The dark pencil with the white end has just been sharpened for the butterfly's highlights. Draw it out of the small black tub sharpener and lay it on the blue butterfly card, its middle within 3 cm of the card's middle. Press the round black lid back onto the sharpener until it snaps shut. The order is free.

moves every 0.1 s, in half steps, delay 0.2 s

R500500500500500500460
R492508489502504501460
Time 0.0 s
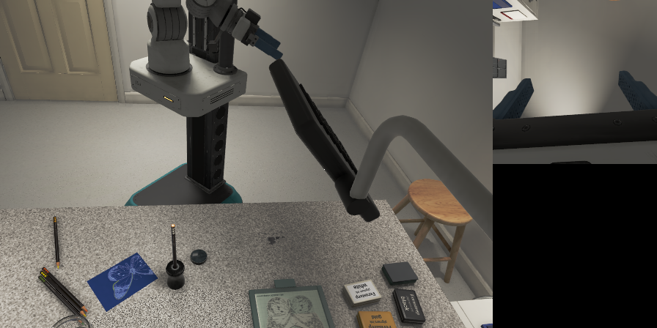C538 R531580476590544491504512599110e448491542

R480518474505508503460
R462534451509514505460
R445548431511520506460
R436558420512524506464
R434562414513526509500
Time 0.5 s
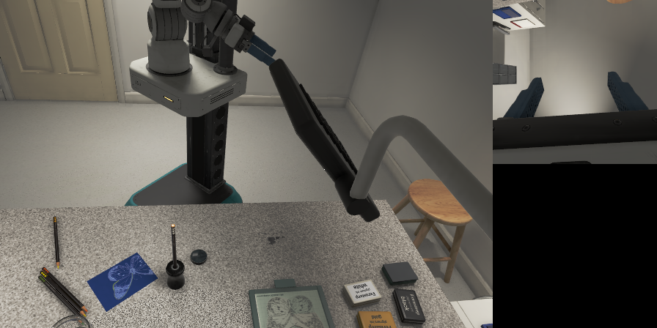C538 R523588466587547485514506599069e450492535

R434562414513526509500
R434562414512524508500
R435562412511522506500
R435562412510522507500
R437562413508520506500
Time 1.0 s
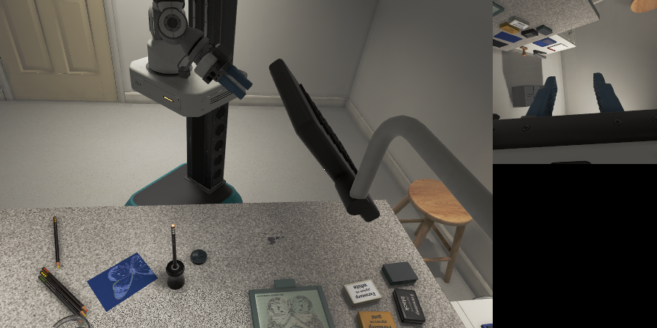C538 R508602446580554474532497595046e450497517

R437562413506520505500
R438564411506518505500
R439562412506518505500
R441562413504516505500
R441562413503516504500
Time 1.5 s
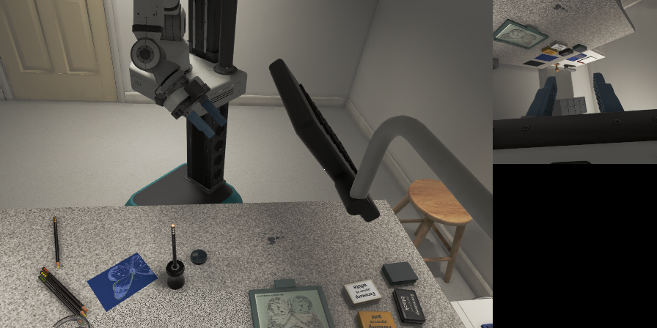C538 R491619422572560465548493587046e447507496

R442562412500514504500
R443562410500514504500
R446562409498512504500
R448564410498512504500
R450564409495510504500
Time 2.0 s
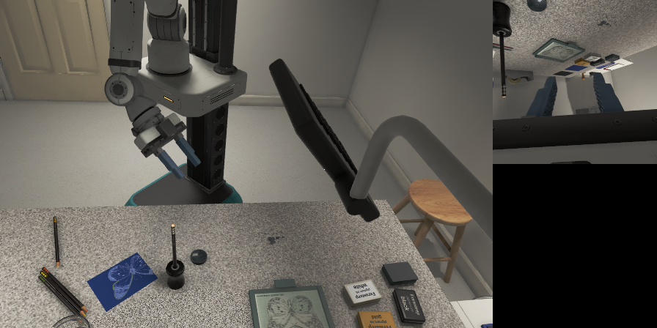C538 R478633401567562459557493582046e441521478

R456564407495510504500
R465562410494508503500
R475558417492506503500
R489546434492502503500
R502532452
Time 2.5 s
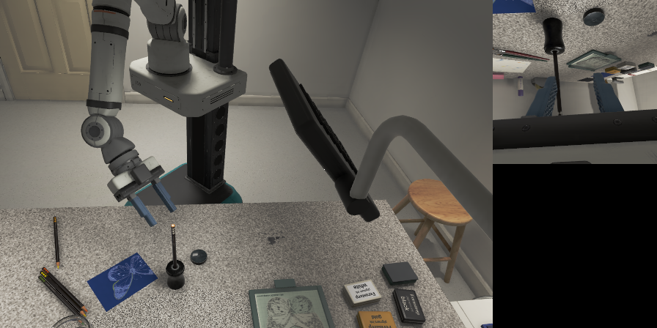C538 R468649379562562452563498578046e437540464

R510516472
hold
hold
hold
hold
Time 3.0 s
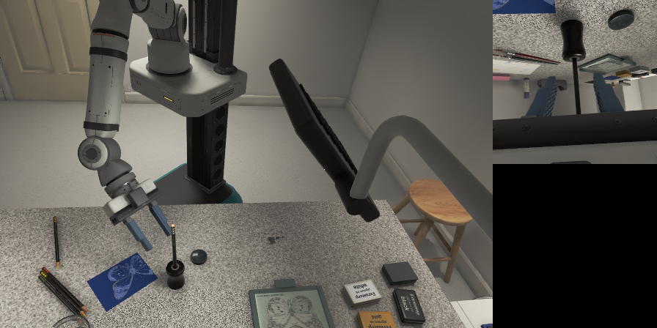C538 R469654372561562451563500578046e437547460

R514502489500500500480
R526504480
R535504471
R534502473
R527498478
R519500485
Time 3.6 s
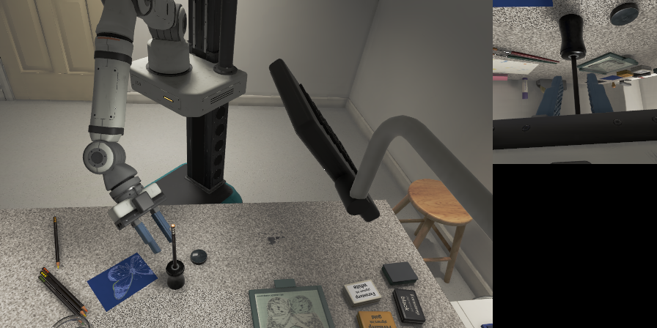C538 R475655367561562451563500578026e441550459

R509498491
hold
hold
R500500500
hold
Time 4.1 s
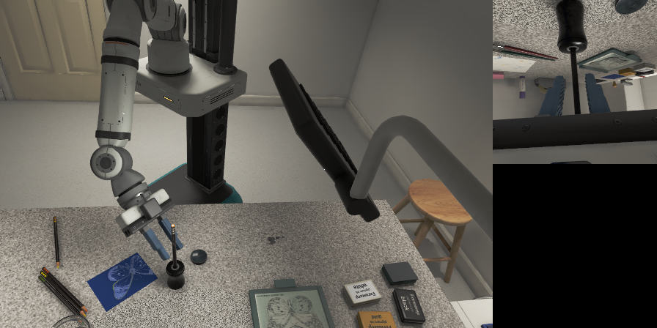C538 R478655365561562451563500578026e442551458

R500500500500500500474
hold
hold
hold
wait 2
R500492500
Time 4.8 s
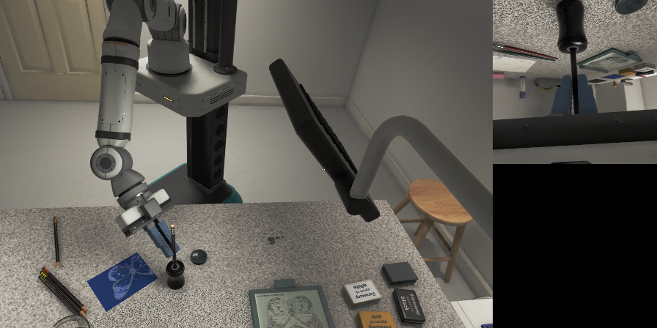C538 R478655365561562451563500578007e442552458

R500476500
R500464500
R500458500
R500462500
R500468500
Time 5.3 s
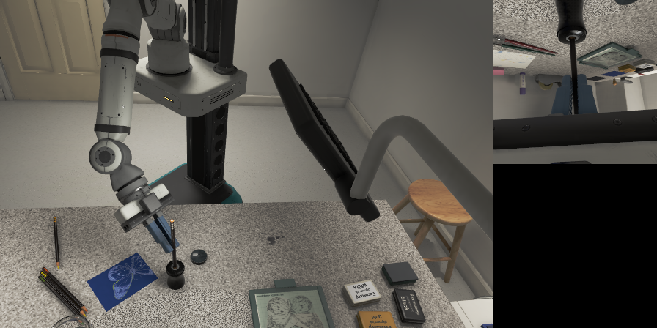C538 R478649365561562451563500578007e442548460

R499480502
R500490500
hold
hold
hold
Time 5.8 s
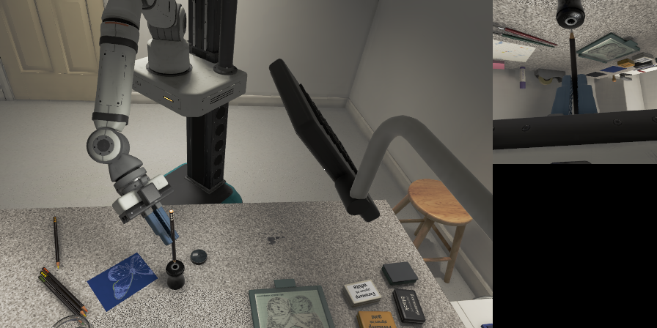C538 R477644365561562451563500578007e442545461

R481500502495500506500
R463502501491498513500
R455502499486494522500
R462504499483490529500
R467504499481488533500
R469504500483486534500
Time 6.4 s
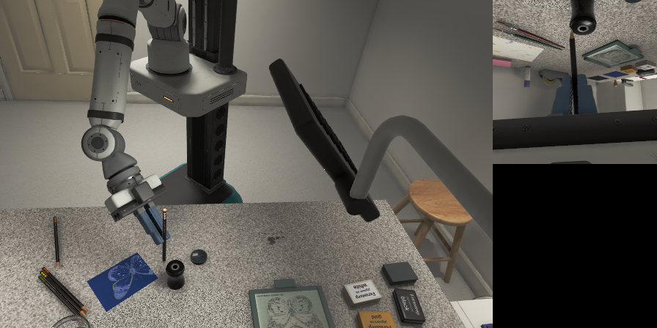C538 R470645365555565447559515580007e440543463

R470506498483484534500
R472508497484484535500
R473508500484484535500
R473506500484482535500
R473508500486482536500
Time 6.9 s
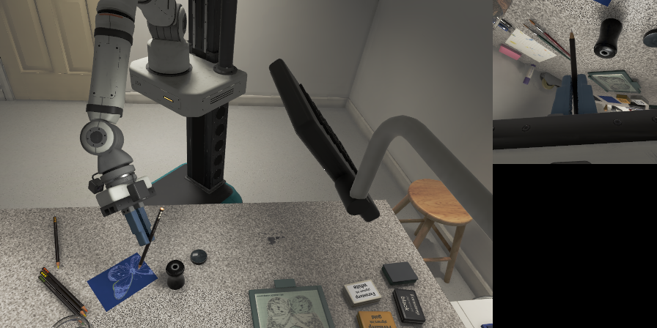C538 R463646364543570444542540582007e440540464

R474508498489482535500
R476508499489482535500
R476508499489482535500
R478512500491480536500
R478514500491480534500
